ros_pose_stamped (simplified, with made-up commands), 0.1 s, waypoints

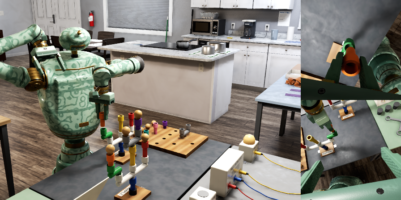R 291 -204 459, 60 14 -78, 23 -97 0, 110. L 488 -55 253, -1 -1 -100, -86 -51 1, 29. Base. Camera 1770 -721 781, -77 57 -30, 59 81 1
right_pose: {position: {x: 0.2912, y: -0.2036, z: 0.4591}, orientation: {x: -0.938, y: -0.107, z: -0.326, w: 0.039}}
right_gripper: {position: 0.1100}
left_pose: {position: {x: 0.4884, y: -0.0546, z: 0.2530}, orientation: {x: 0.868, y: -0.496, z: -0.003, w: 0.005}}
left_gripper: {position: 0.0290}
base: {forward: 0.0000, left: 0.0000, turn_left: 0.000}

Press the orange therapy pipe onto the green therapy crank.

right_pose: {position: {x: 0.2908, y: -0.2038, z: 0.4592}, orientation: {x: -0.938, y: -0.107, z: -0.326, w: 0.039}}
left_pose: {position: {x: 0.4892, y: -0.0540, z: 0.2533}, orientation: {x: 0.867, y: -0.498, z: 0.000, w: 0.000}}
left_gripper: {position: 0.0189}
base: {forward: 0.0002, left: -0.0005, turn_left: 0.000}
